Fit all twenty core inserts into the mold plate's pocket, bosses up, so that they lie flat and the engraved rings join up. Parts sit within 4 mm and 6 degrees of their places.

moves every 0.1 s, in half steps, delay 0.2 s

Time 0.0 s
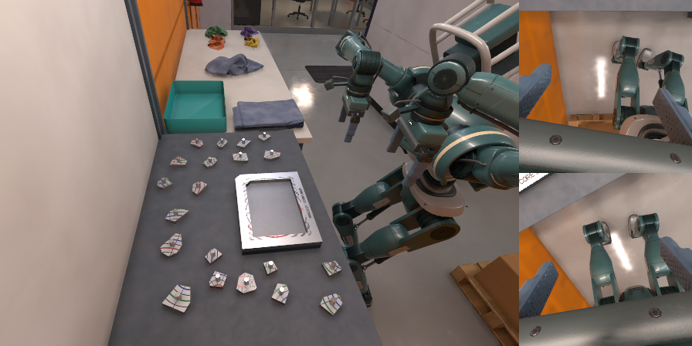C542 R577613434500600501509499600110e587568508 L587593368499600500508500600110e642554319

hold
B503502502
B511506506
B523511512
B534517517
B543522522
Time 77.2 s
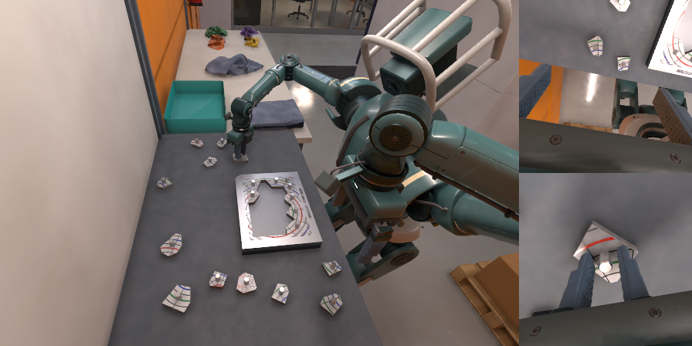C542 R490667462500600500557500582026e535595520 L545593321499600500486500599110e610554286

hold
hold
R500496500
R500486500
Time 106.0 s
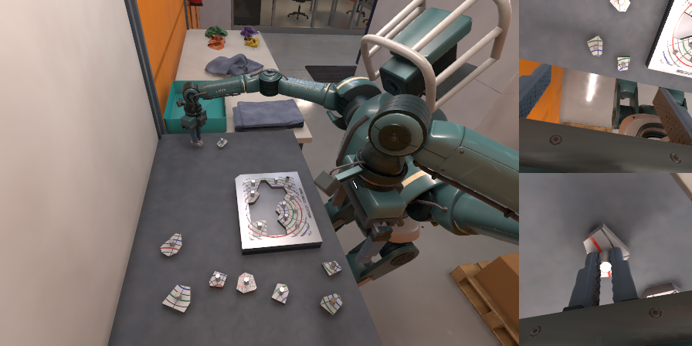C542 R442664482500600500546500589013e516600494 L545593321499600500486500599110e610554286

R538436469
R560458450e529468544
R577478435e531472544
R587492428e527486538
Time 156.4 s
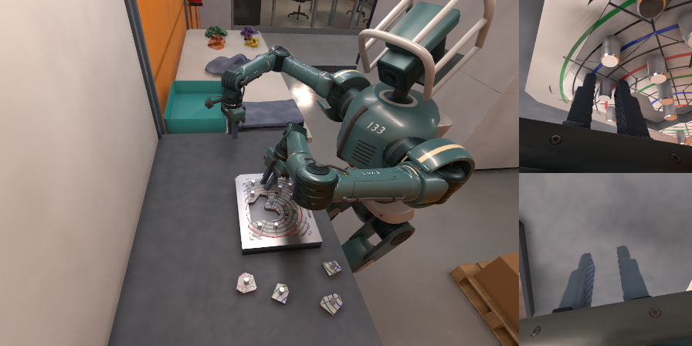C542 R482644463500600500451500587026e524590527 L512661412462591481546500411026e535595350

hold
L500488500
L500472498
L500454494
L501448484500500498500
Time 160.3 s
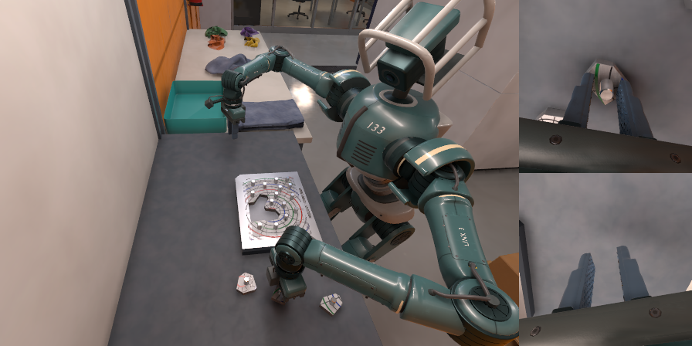C542 R482644463500600500450500587026e524590527 L524666323500600500531500405026e590601290

hold
hold
hold
hold
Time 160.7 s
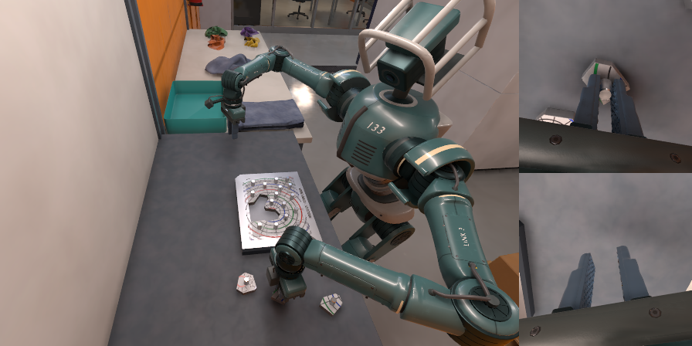C542 R482644463500600500451500587026e524590527 L524666323500600500531500405013e590601290

L500492500
Re500500500 L500476500e504486498
L500456502e502478500
L500438504
L497432518
L493434542
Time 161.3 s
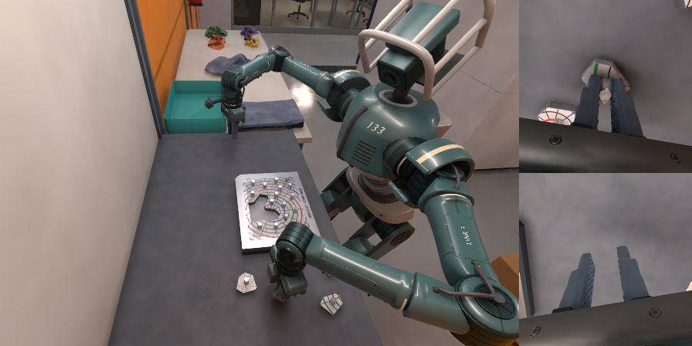C542 R482644463500600500451500587026e524590527 L524661323500600500531500405013e590598290

L489450571500502500500
L483472595
L480490613
L480498619e415484546
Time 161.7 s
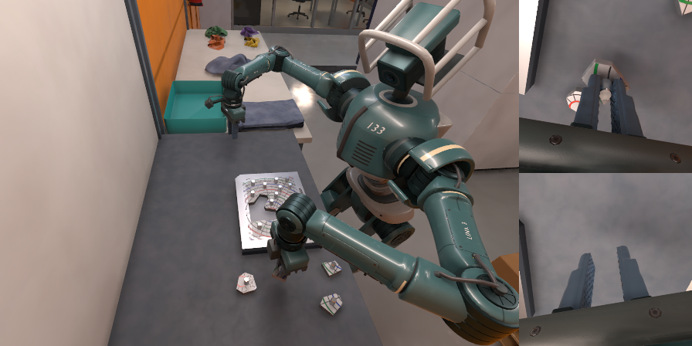C542 R482644463500600500451500587026e524590527 L522648332500600500530500405013e585594291

L479498623502502500500
L479498623
L479500625
L479498623
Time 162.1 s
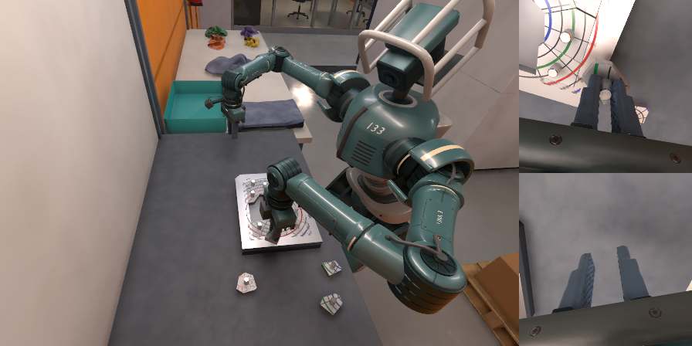C542 R482644463500600500451500587026e524590527 L518647358500600500529500404013e566591301

L480498615500502500500
L483498601
L486504579
L490512551
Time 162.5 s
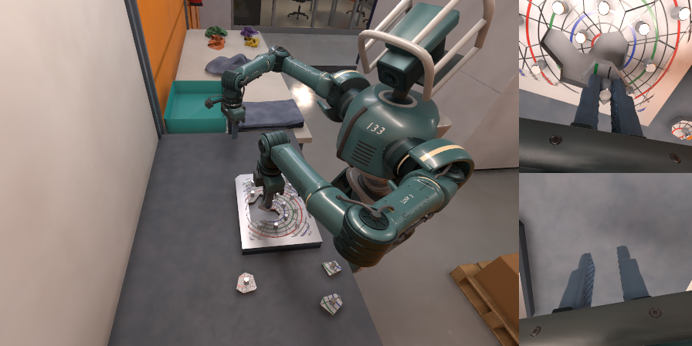C542 R482644463500600500451500587026e524590527 L513647385500600500529500404013e548590320

L496522528
L499530510
L500532500
L500526498
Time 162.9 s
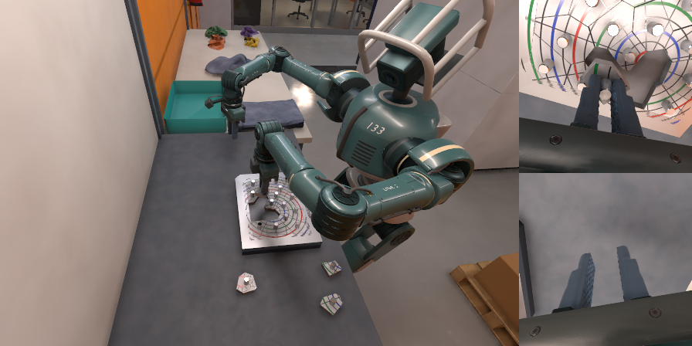C542 R482644463500600500450500587026e524590527 L511649398500600500528500404013e542591330

L500516500
L500506500
hold
hold
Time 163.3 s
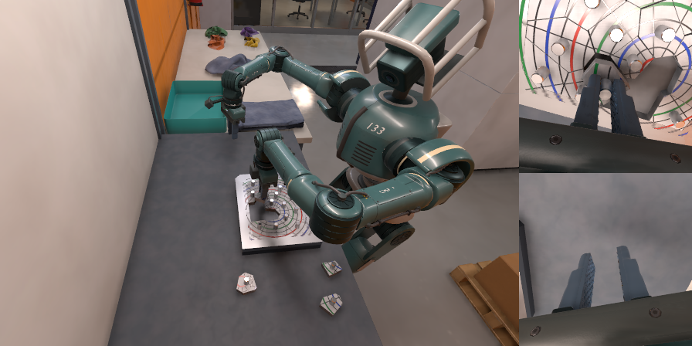C542 R482644463500600500450500587026e524590527 L511655398500600500528500404013e542594330

L500504500
L500510500
L500512500
L500510500
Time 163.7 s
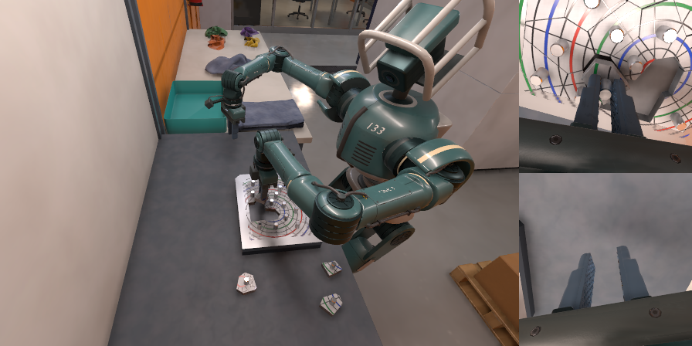C542 R482644463500600500451500587026e524590527 L511656398500600500528500404013e541595330

L500506500
hold
hold
hold
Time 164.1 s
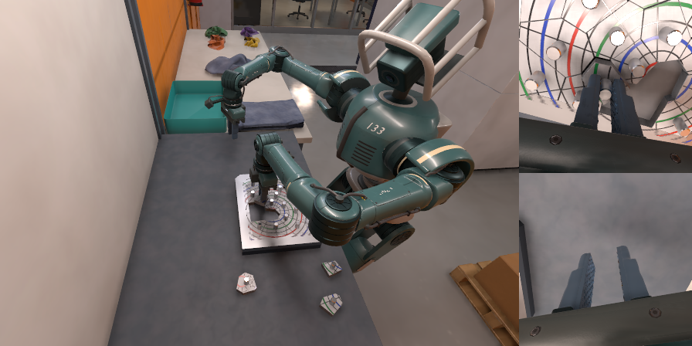C542 R482644463500600500451500587026e524590527 L511658398500600500528500404013e541596330

L500506502
L500512502
L500514502
L500512502
hold
L500502500
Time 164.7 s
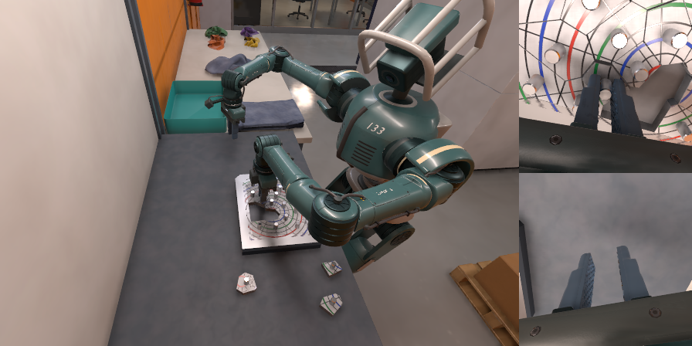C542 R482644463500600500451500587026e524590527 L511661398500600500528500404013e541597331

hold
hold
L500504500502502500513
hold
L500504500500500500500
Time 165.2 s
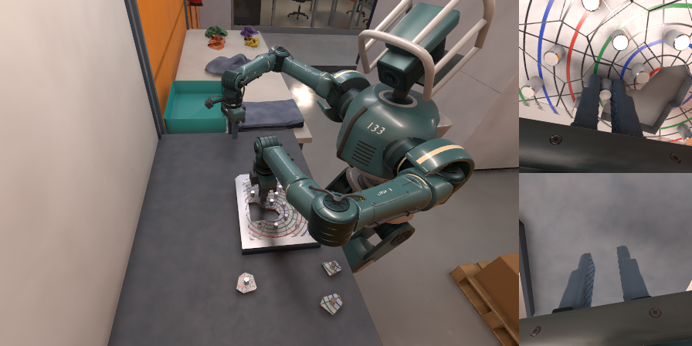C542 R482644463500600500451500587026e524590527 L511661398500600500528500404013e541598331

L500500500
hold
hold
hold
L500486500
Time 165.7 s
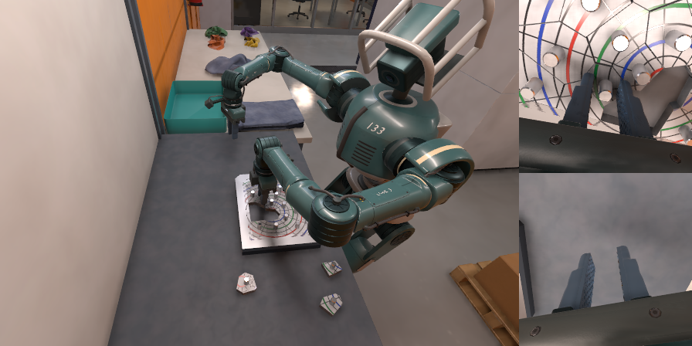C542 R482644463500600500451500587026e524590527 L511662398500600500528500404026e541598331

L500470498
L503454492e507466490
L509448485e511466483
L520458465500504498500
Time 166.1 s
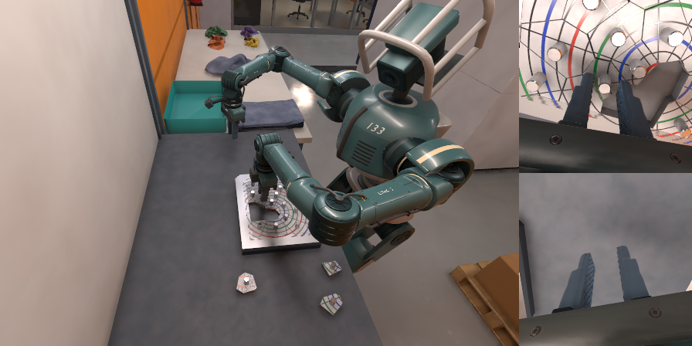C542 R482644463500600500451500587026e524590527 L511657398500600500528500404026e541596330

L532476442500506496500
L544488417502508496500
L555496400500508496500
L559500394500508494500
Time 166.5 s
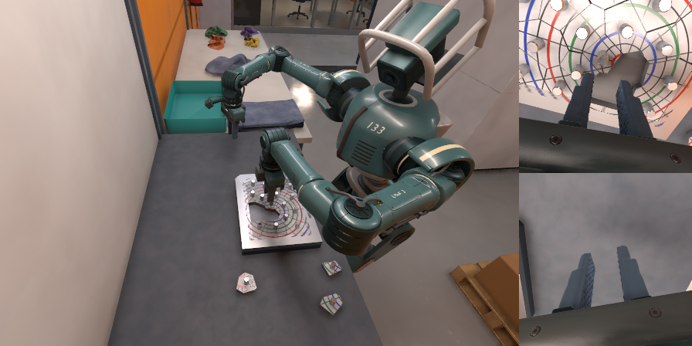C542 R482644463500600500451500587026e524590527 L516649388501600501525500403026e546591323

L560500390500510494500
L562500388500510494500
L562502390501510492500
L562502390501510492500e616504444
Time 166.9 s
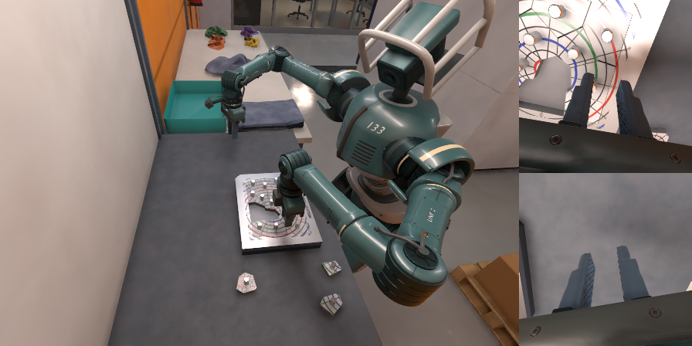C542 R482644463500600499450500587026e524590527 L530649364505600502518501402026e564592303

L560500388498510494500
L560500390498510494500
L560502390498510494500
L553510401498508494500
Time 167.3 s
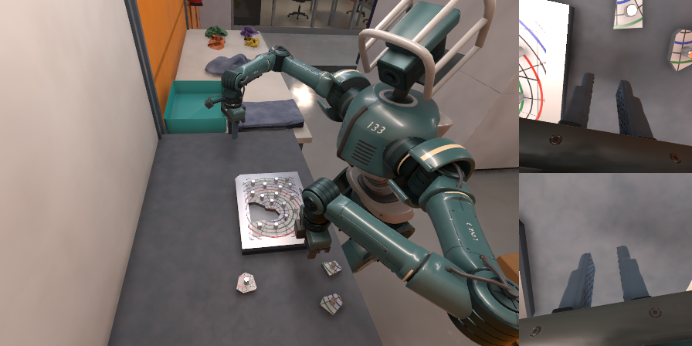C542 R482644463500600499450500587026e524590527 L543649340509600502511501401026e590594290

L544520417500506494500
L530530442500504496500
L518536465498504498500
L509532485
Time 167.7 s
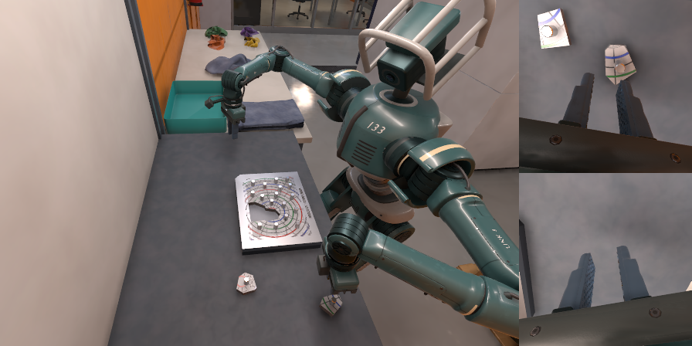C542 R482644463500600500450500587026e524590527 L554652320513599502506501400026e613598287

L502524494
hold
hold
L500500502
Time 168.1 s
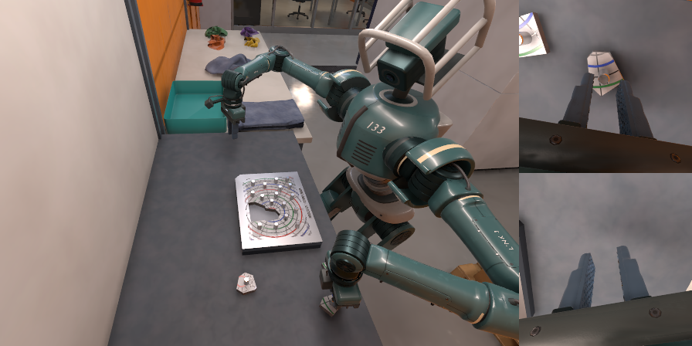C542 R482644463500600500451500587026e524590527 L556659317514599501504500400026e617599287

hold
hold
hold
L502512502
L504524502
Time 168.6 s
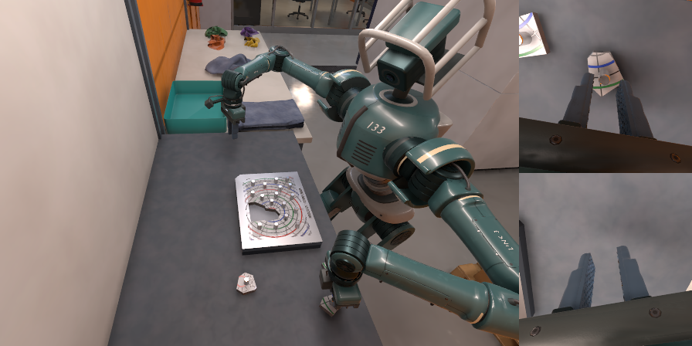C542 R482644463500600500451500587026e524590527 L556659317514599501504500400026e617599287

L504530502
L502530500
L500522500
L500514500
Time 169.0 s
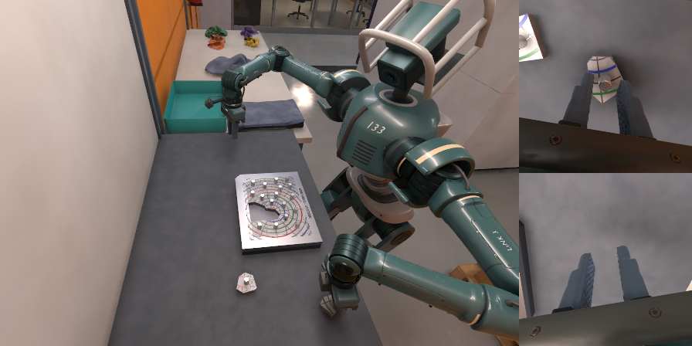C542 R482644463500600500450500587026e524590527 L557663317514599501504500400026e617600287

hold
hold
hold
L500500500500500500474
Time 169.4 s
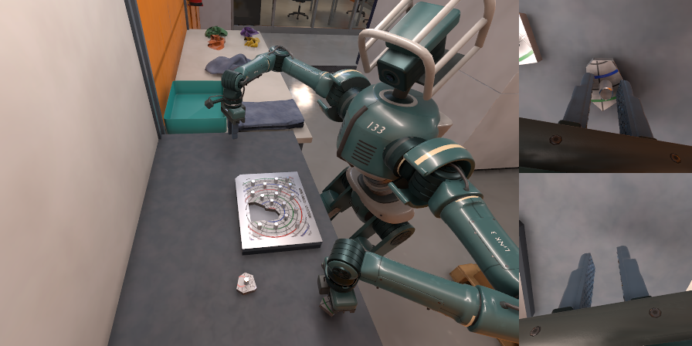C542 R482644463500600500450500587026e524590527 L557666317514599501504500400026e617600287

hold
hold
hold
hold
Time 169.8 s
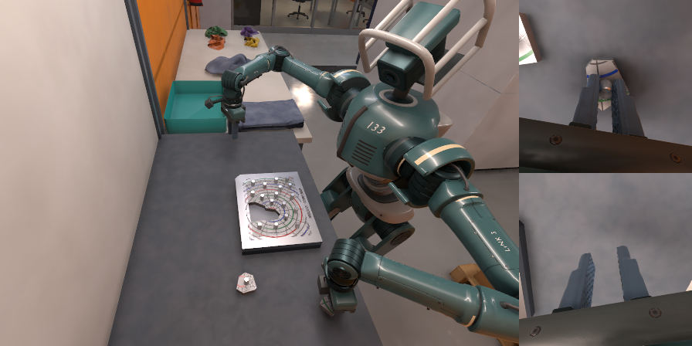C542 R482644463500600500450500587026e524590527 L557666317514599500504500400014e617600287

hold
L500492500
L500478500
L498458500
L496438504
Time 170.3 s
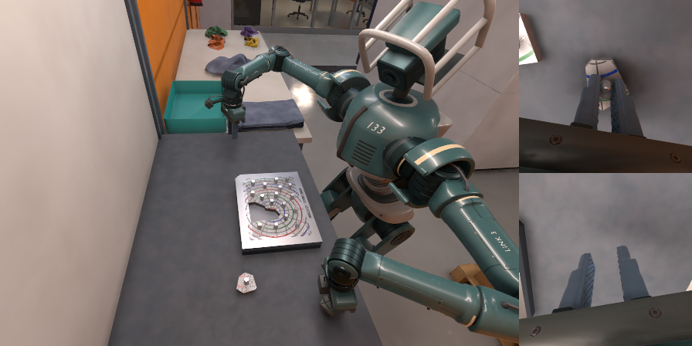C542 R482644463500600500451500587026e524590527 L557665317514599501504500400013e617600287

L489430515500504500500
L476434532500510500500
L460450553500516500500e430476501
L447470576500522500500
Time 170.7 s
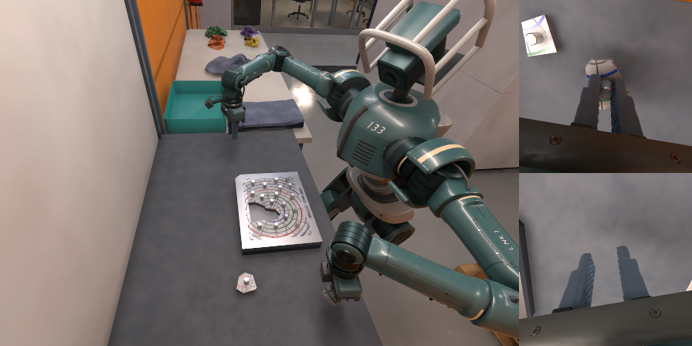C542 R482644463500600500451500587026e524590527 L555652320514599501502500400013e616599287

L438486590500526500500
L433496598500528500500
L429498599500530500500
L429498601502530500500e376486556
